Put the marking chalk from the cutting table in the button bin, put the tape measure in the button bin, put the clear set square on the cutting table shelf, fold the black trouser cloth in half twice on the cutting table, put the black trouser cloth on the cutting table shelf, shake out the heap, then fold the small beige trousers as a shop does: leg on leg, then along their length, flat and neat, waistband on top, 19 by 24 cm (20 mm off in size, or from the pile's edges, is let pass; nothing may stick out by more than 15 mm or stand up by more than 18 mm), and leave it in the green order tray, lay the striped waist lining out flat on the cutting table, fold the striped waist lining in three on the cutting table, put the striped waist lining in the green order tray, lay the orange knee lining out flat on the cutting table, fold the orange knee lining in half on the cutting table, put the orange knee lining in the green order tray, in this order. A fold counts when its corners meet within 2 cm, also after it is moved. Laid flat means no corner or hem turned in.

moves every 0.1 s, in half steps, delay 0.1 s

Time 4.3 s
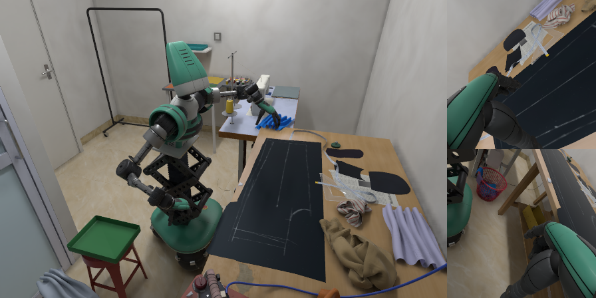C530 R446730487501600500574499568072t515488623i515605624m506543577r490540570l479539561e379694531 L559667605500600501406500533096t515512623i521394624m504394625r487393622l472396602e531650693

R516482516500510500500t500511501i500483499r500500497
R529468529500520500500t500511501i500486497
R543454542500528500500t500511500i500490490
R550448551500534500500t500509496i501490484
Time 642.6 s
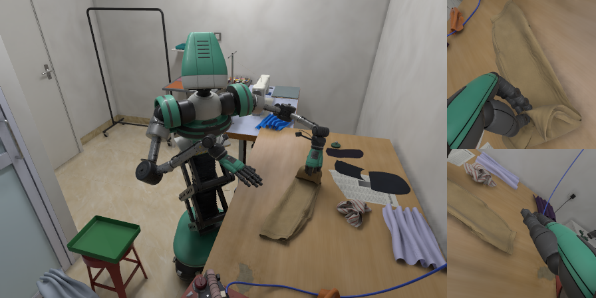C530 R513680488513599493587486452030t556604574i527644597m504654602r482645598l460623585e413679505 L606704539512596525542472586000t513465624i524452625m506449626r489457556l478458551e590659627

L483522470510500495500i494514493
L483522470510500495500
L485522469510500495500
L485524469510500495500
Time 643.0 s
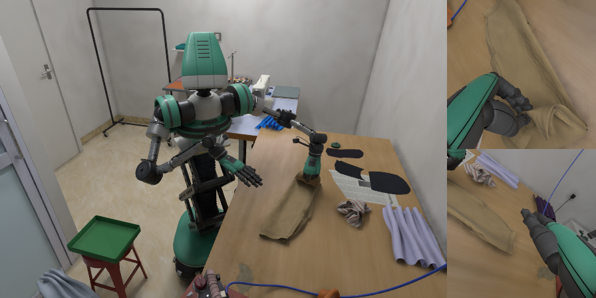C530 R513680488513599493587486452030t556604574i527644597m504654602r482645598l460623585e413679505 L603709532516593532540464584000t513465624i525453624m506449626r489457556l478458551e589665617

L485528473508500495500m498519489
L488530477508500495500
L488532479508500495500
L488530479508500495500
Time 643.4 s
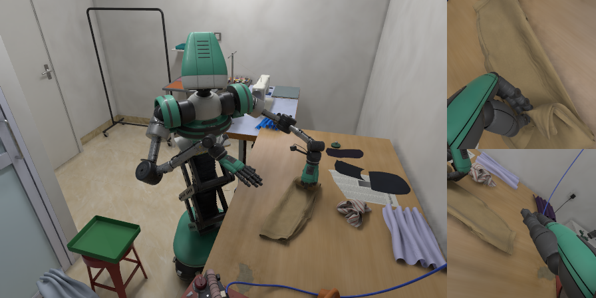C530 R513680488513599493587486452030t556604574i527644597m504654602r482645598l460623585e413679505 L600715527519590538539457582000t513465624i525453624m506450626r489457556l478458551e587669609

L490526483508502497500
L493518487506502497500
hold
hold
